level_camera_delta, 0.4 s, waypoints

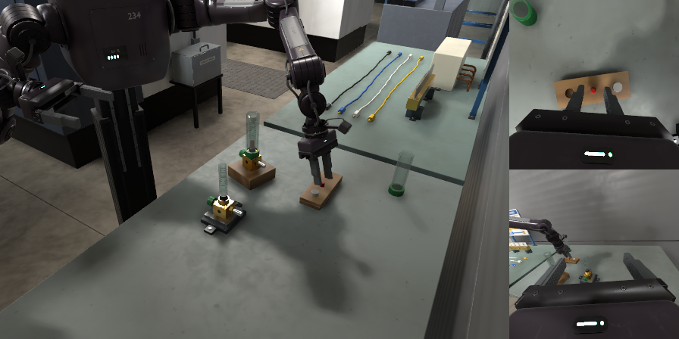R -328 327 700, 97 9 -23, -23 5 -97, 110. L 200 577 826, 22 95 -23, -71 0 -71, 37. Base. Camera 628, 1 56 83, 100 -2 0

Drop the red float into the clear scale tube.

R499500499500500500500 L500514500500500500490 B500500500
